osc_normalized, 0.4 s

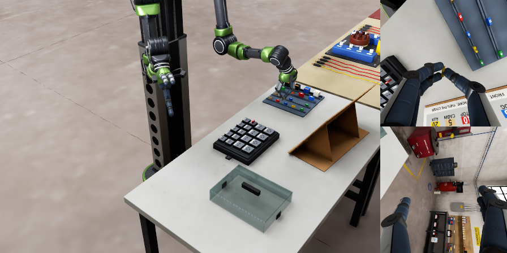R 503 -469 1259, 85 -49 -17, 15 -8 99, 126, tips 0 -75 146, 12 74 147, -12 74 147. L 504 261 941, -5 -8 -100, 53 84 -10, 0, tips 0 8 145, 12 -8 147, -12 -9 146. Base. Camera 1425 -1189 1966, -61 54 -58, 68 73 -4

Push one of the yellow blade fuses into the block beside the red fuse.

[0.000, 0.000, 0.000, 0.000, 0.000, 0.000, -1.00, 0.000, 0.000, 0.000, 0.000, 0.000, 0.000, 0.000, 0.000, 0.000, -0.023, -0.510, -0.001, -0.003, -0.004, -0.456, 1.00, 0.000, 0.000, 0.000, 0.000, 0.000, 0.000, 0.000, 0.000, 0.000, 0.000, 0.000, 0.000]
